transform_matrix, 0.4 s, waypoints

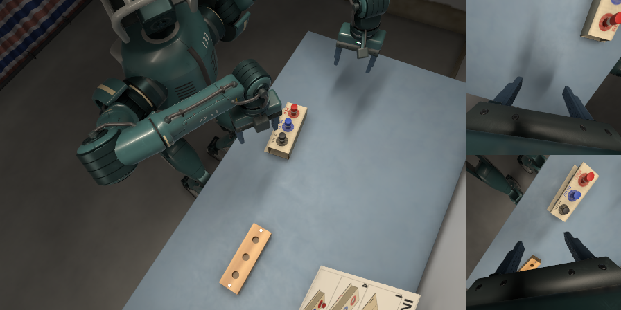R 381 -71 203, 0 2 -100, 54 84 1, 80. L 464 289 142, 0 -1 -100, -98 -20 0, 81. Base. Camera 638 -380 907, -35 28 -89, 80 59 -12
right matrix: -0.841 0.540 -0.002 0.381 0.540 0.841 0.017 -0.071 0.011 0.013 -1.000 0.203; gripper: 0.080
left matrix: 0.200 -0.980 0.003 0.464 -0.980 -0.200 -0.006 0.289 0.006 -0.002 -1.000 0.142; gripper: 0.081
base: 0.000 0.000 0.000

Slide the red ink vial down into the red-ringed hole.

right matrix: -0.842 0.540 0.002 0.381 0.540 0.842 0.008 -0.074 0.003 0.008 -1.000 0.203
left matrix: 0.200 -0.980 0.004 0.464 -0.980 -0.200 -0.005 0.289 0.006 -0.003 -1.000 0.141
